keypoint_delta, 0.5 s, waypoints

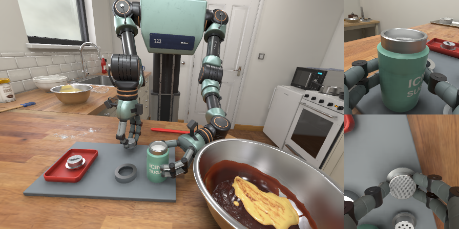R -124 286 447, 0 100 0, 27 0 96, 28, tips 0 -23 145, 12 23 146, -12 22 146. L -17 281 340, -81 17 -57, -57 0 82, 51, tips 0 34 145, 12 -34 146, -12 -34 146. Base. Camera 1249, 2 38 92, 100 -6 0

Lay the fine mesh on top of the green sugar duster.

R555409411509500515489500488t500509497i500491498m500493498 L500500500509500488492500512t500466487i500528492m500528492 B500500500
